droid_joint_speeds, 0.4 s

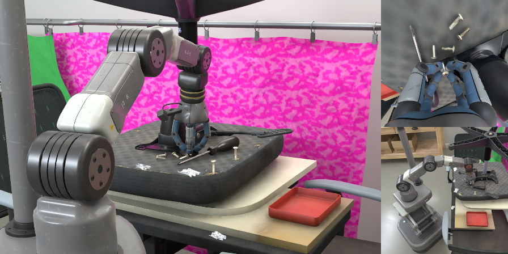R joints -53 50 56 8 64 -19, 320 449 144, -1 21 -98, 35 92 19, 15, tips 0 -14 123, 15 0 123, 0 15 123, -15 0 123. Torso joints 16. Camera 4 -882 533, 22 94 -24, 97 -24 -2

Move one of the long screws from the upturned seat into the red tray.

[0.00, -0.03, -0.04, 0.00, 0.07, 0.01, 1.00, 0.000, 0.014, 0.001, -0.013, 0.000, 0.001, 0.000, -0.013, 0.001, 0.013, 0.000, 0.001, 0.000]
